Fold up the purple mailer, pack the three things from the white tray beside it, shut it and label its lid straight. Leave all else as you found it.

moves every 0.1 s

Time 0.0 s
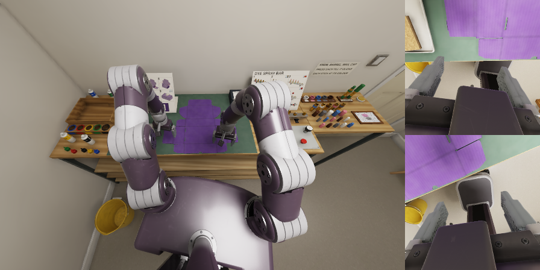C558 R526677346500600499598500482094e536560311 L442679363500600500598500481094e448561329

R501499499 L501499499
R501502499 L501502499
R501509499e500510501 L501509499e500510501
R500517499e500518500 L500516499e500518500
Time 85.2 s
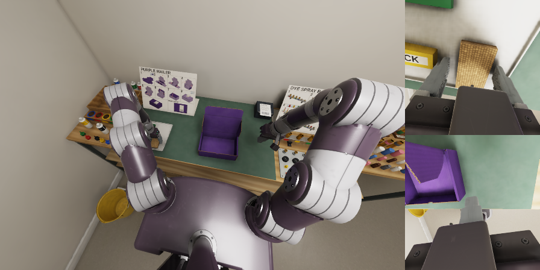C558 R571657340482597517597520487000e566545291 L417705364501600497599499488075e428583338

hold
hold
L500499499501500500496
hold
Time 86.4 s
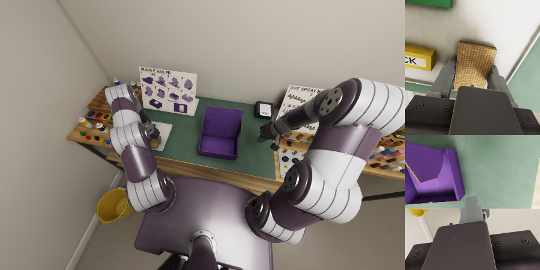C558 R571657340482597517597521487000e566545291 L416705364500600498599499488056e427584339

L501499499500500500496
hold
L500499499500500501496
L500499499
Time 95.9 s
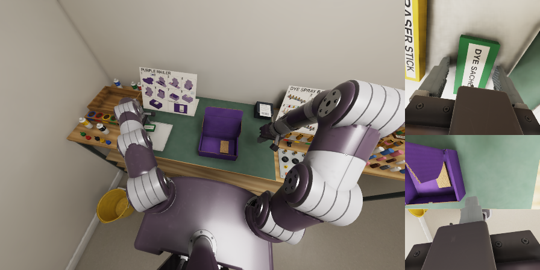C558 R571657339482597517597520487000e566546291 L395706393499600500506500600072e422608341

hold
L501500499500500500496
hold
L500500499500500500496
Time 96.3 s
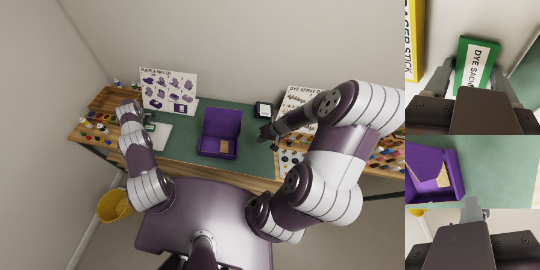C558 R571657340482597517597521487000e566546291 L395706393499600500506500600063e421610342

hold
L500500498500500500496
hold
L501500498500500501496
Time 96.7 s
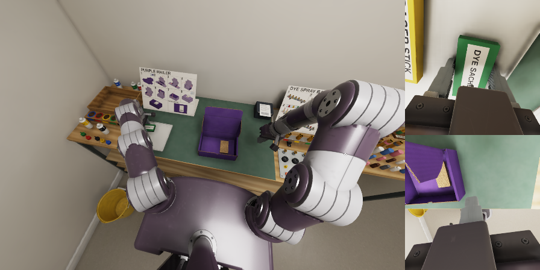C558 R571657340482597517597521487000e566546291 L395706393499600500506500600056e421610342

hold
L501500498499500500496
hold
hold
hold
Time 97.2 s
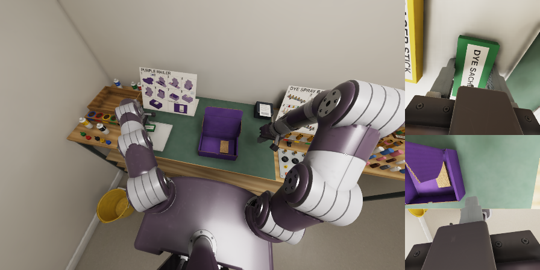C558 R571657340482597517597521487000e566546291 L395706393499600500506500600055e421610342

L514476491500500500506
L528453483500501500500
L540443478500506500500
L547451474498513499500
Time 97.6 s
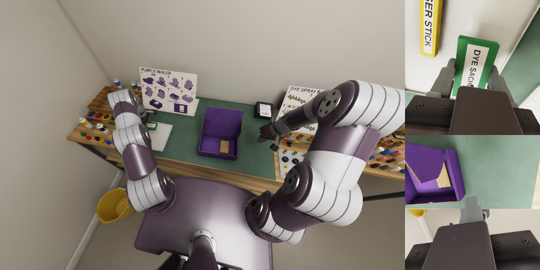C558 R571657339482597517597520487000e566546291 L405692388499600501510499600055e427587340

L550468472498522499500
L550485471499529499500
L550494471499532499500
L550496472499533499500
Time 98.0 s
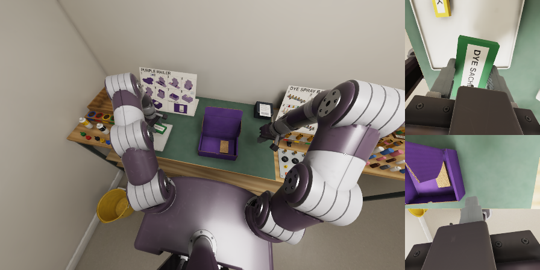C558 R571657340482597517597521487000e566546291 L426684377499600501546500589055e438571336

L551496471499533499500
L551496471499534499500
L550496471499534499500
L550496471499533499500
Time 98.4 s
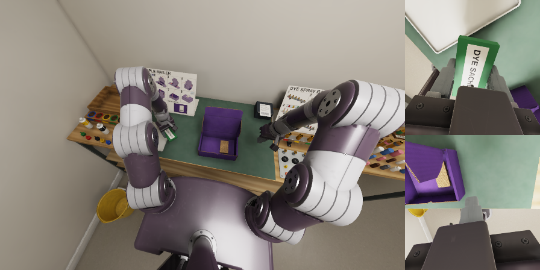C558 R571657340482597517597521487000e566546291 L446683365499600500582501557055e450564333

L550496471499533499500
L550497471499533499500
L552497471499533499500
L556497472499531498500
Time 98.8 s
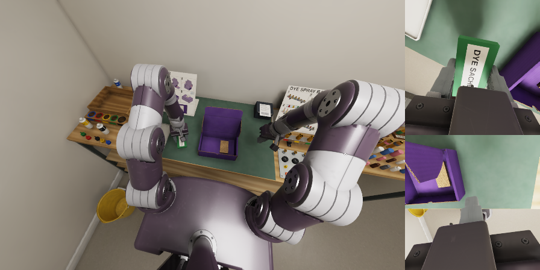C558 R571657340482597517597521487000e566546291 L468682354499600499599501513055e465560328

L562497477499525498500
L566498484499517499500
L567499499
L565501513500503499500
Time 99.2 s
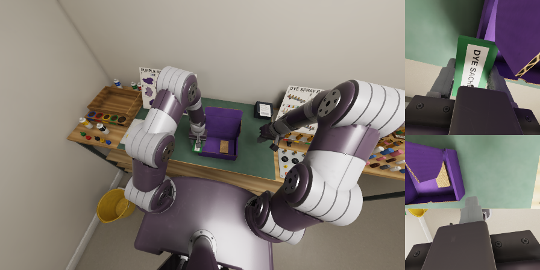C558 R570657340482597517597521487000e565546292 L494681349498600499599501487055e483560324

L553510524
L538523528
L520536520
L507543508
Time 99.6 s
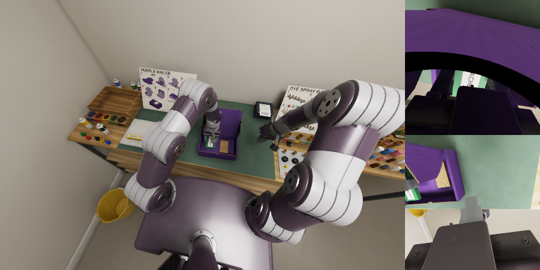C558 R570658340482597517597521487000e565546291 L511690358499600498599501486055e492573329

L501542500
L500535499501500499516
L500520499
L499507499
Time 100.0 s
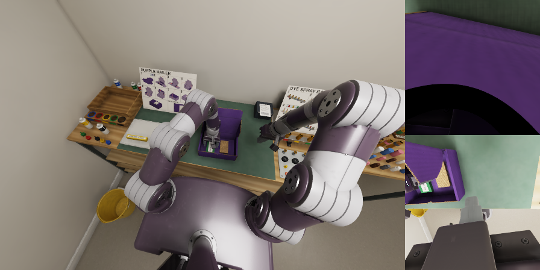C558 R570657340482597517597521487000e565545291 L511705358499600498599500486071e495585333

hold
hold
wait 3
L498499500
hold
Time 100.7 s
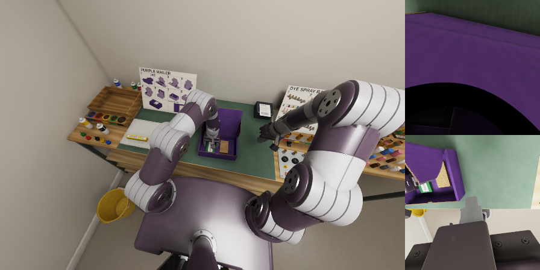C558 R570658340482597517597521487000e565546291 L511705359500600499599500486071e495586333

hold
hold
L500471499
L498444496
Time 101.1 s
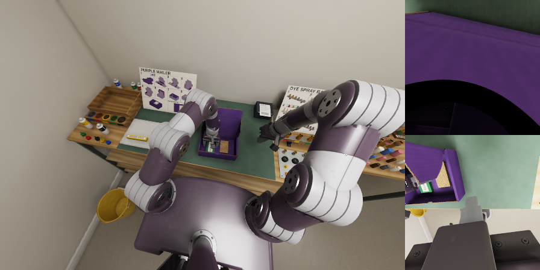C558 R570658339482597517597521487000e565546291 L511701358500600499599500486071e494582332

L488440486
L474453476
L457471473
Re500500500 L443487476499500500496e469475497
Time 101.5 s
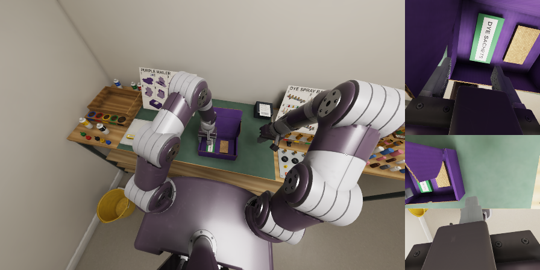C558 R570657340481597517597521487000e565546292 L501681351500600499599500486071e486562324

L434497487499503500500
L431499500499507501500
L430500508499515501496
L431499512500524500500
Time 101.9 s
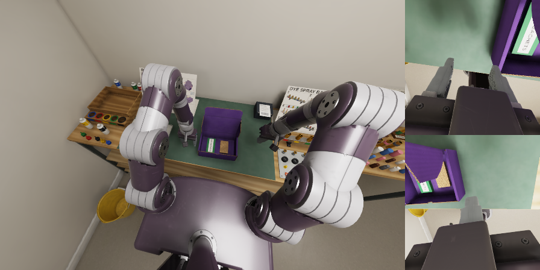C558 R571658340482597517597521487000e566546291 L474681350501600498597499475063e468559327

L431499514500530500500
L431500515500532501500
L431500515500533501500
L432499516501533500500
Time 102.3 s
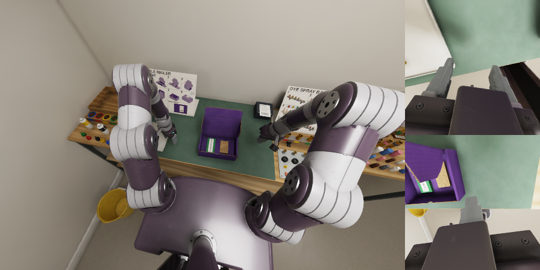C558 R571658340482597517597521487000e566546291 L445681356501600498576498435063e449560329

L432500516501533500500
L432500516500533501500
L432500516500532501500
L432499516501532501500
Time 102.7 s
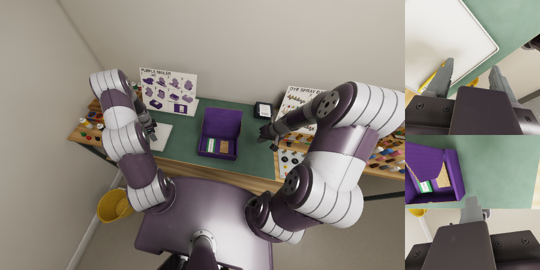C558 R571658340482597517597521487000e566546291 L417682363501600498538498407063e431566330

L432500516501533500500
L434504515501532500500
L442517512501528501500
L455528509501522501500
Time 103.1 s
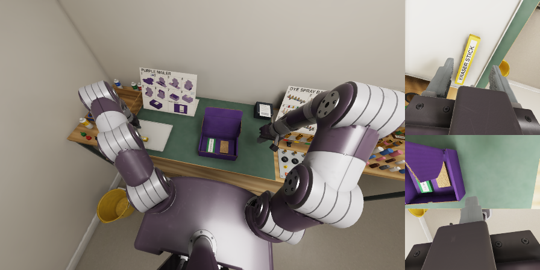C558 R571658340482597517597521487000e566546291 L391685369501600498494498400063e417578330

L474522505501513501500
hold
hold
hold
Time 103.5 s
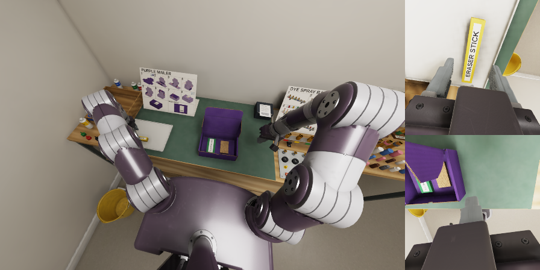C558 R571658340482597517597521487000e566546291 L384690371500600498483498402063e413585331

hold
hold
L500519501500499500496
L500536501
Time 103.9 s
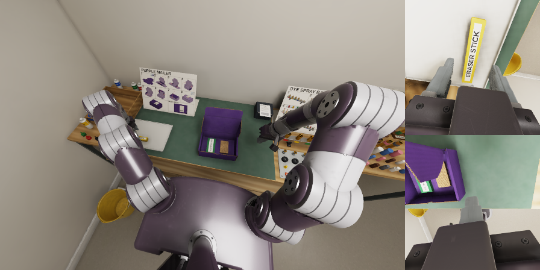C558 R571658340482597517597521487000e566546291 L384693371500600499483499401059e413587332

L501540499500499500496
L500531499
L500517499500500501496
L501505498
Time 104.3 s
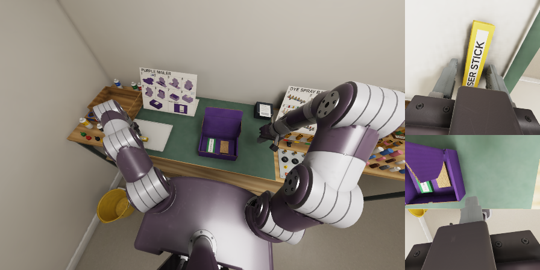C558 R571658340482597517597520487000e566546291 L384707371500600498484498401051e412598334

hold
L501500499501500500496
hold
L501499499500500500496
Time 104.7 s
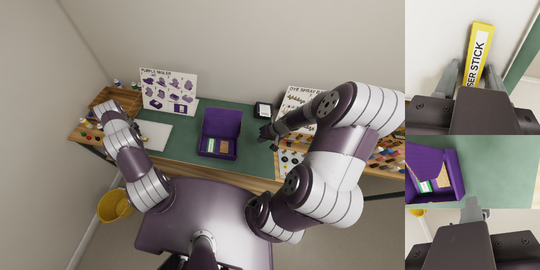C558 R571658340482597517597521487000e566546291 L384707371500600499484499401047e411598334

hold
L501499499500500500496
hold
L500499499500500500496
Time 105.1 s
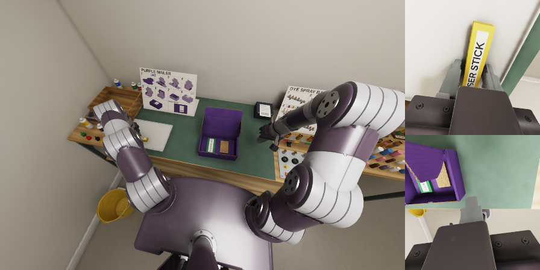C558 R571658340482597517597521487000e566546291 L384707371500600499484499401039e412598334

hold
L500499499500500500496
hold
L501499499500500500496
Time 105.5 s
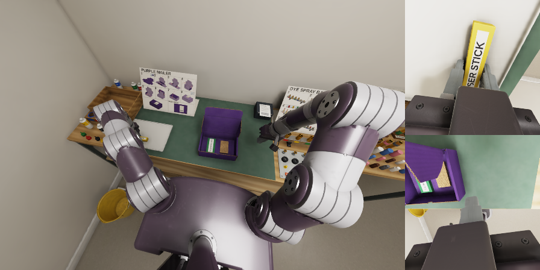C558 R571658340482597517597521487000e566546291 L384707371500600498484498401031e411598334

hold
L501499499500500500496
hold
L501499499500500500496
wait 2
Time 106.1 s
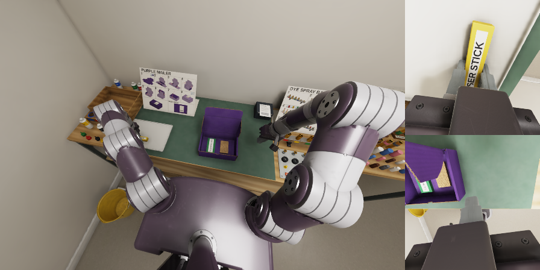C558 R571658340482597517597520487000e566546291 L384707371500600498484498401025e412598334

hold
L501499498
L502499498
hold
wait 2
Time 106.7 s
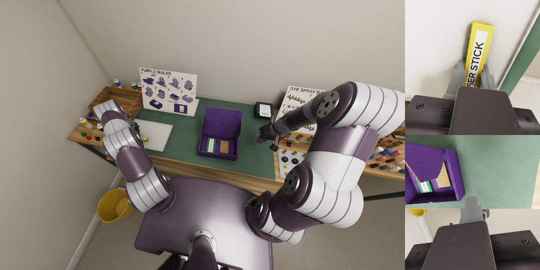C558 R571658340482597517597520487000e566546291 L384707371500600498484498401025e412598334

L516476495
L531453492
L542445489
L549453487
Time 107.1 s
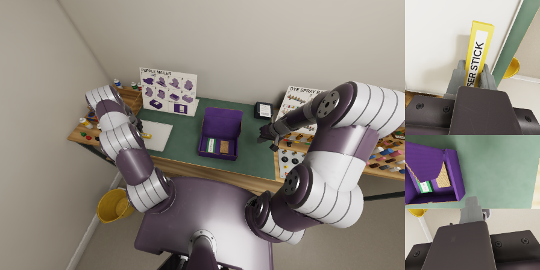C558 R571658340482597517597521487000e566546291 L397690368499600499484499401025e418581332

L556469485
L562484484
L565493483
L567495482499499499500
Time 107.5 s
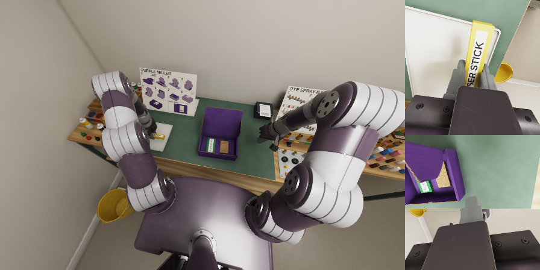C558 R571658340482597517597520487000e566546291 L423684362499600498484498401025e433567330

L567496481
L567496481500499499500
L567496482
L566496483
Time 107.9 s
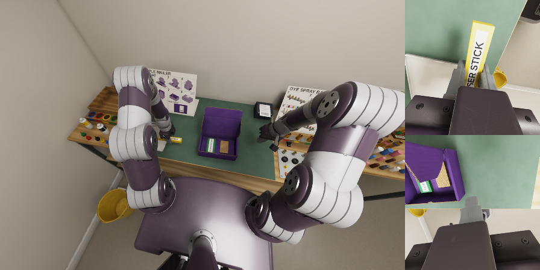C558 R571658340482597517597520487000e566546291 L451683355499600498485498401025e451562329

L566497482
L566497482500499499500
L567497483
L567498484
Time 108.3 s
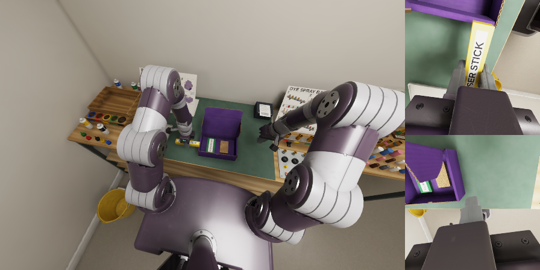C558 R571658340482597517597521487000e566546291 L478682348499600499486499401025e470560326

L567498487
L567498493
L567499503
L566501513500500499500
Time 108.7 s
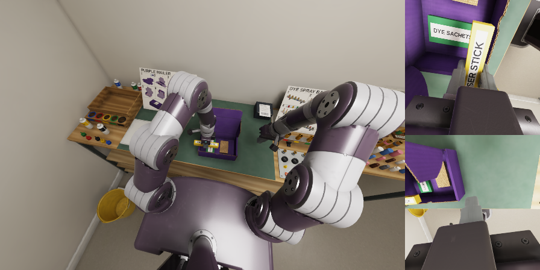C558 R570658340482597517597521487000e565546292 L506682348499600498486498401025e487562322

L562505520
L555512522
L535526515
L515538507
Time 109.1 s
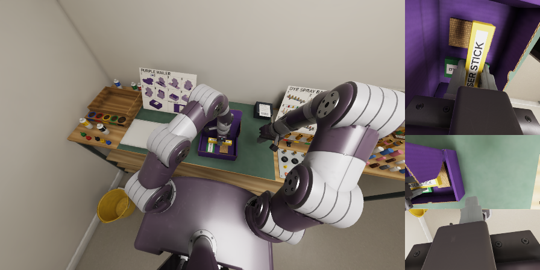C558 R570658340482597517597521487000e565546291 L524690355499600498486497401025e499574324

L503540502
L500534500501500499516
L500520500
hold
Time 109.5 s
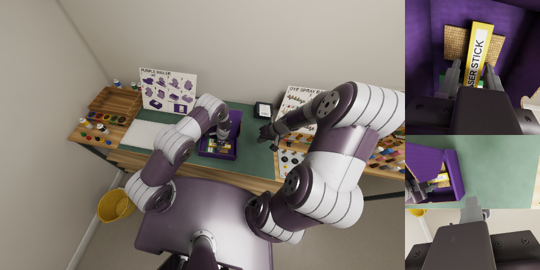C558 R570658340482597517597521487000e565546291 L525702355499600498486498401041e503585327

hold
hold
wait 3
L497499500
hold
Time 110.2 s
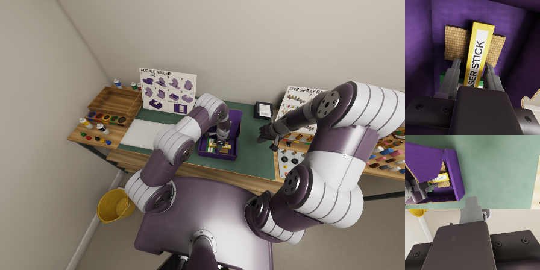C558 R570658340482597517597521487000e565546291 L525702355500600499486499401041e502585328

hold
hold
L499473498
R498495501 L496449496
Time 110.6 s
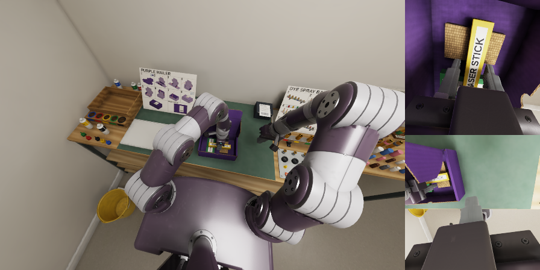C558 R570658340482597517597521487000e565546291 L525698355500600499486498401041e501582327

R492475510504501500500 L481448490
R485453520508502500500 L463463483
R479443527510502501500 L449479479499500500500
R475445529509502501500 L442490479499500499460
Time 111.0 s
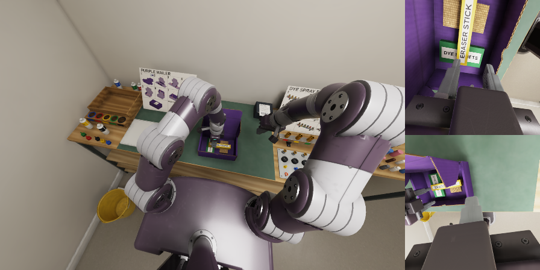C558 R565642347482595526597522487000e560540284 L512682350500600499486499401041e492565322

R465458532508502500500 L439493487498500495500
R455472535506501499500e490497498 L440491497498500491500e453483510
R447486535504501499500e482503511 L443487511498500488500
R443495533e481507519 L449484523498499485500
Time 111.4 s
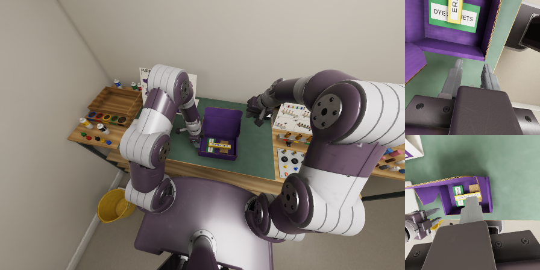C558 R549630361484593534597522487000e552538284 L488678349513599497486498401019e473558324

R442500532502500499500e479510523 L467480538497499483500
R446500529503500499500e479511522 L485478546498500484500
R466500518e486507515 L496484532499500490500
R488500506e495503506 L500493511
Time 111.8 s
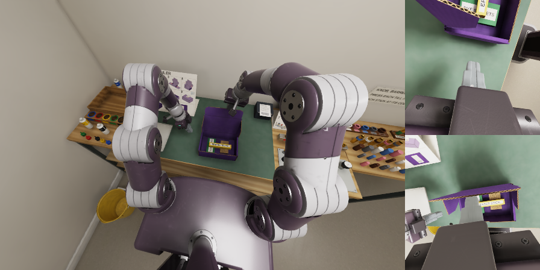C558 R529629372486592536597520486000e545541291 L479671363532594494486498401000e459559328

Re499501502
L502499497
hold
hold
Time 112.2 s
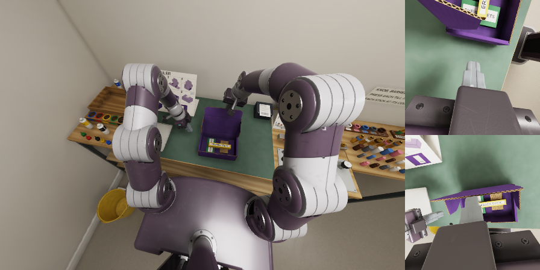C558 R528630373485592537597521487000e544542292 L479670364534594494487498401000e458559329

L500500500
R501500500 L501500500
R501500499 L501500499
hold
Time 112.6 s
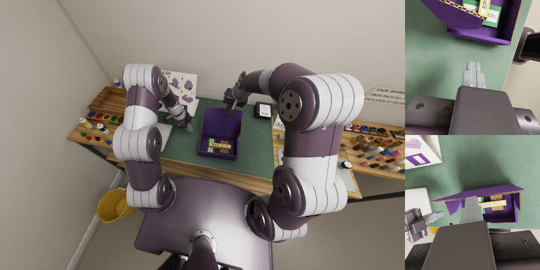C558 R528630373485592536597521487000e545542292 L479670364534594494487498401000e459559328

R500499498
hold
R500503500
R499510501
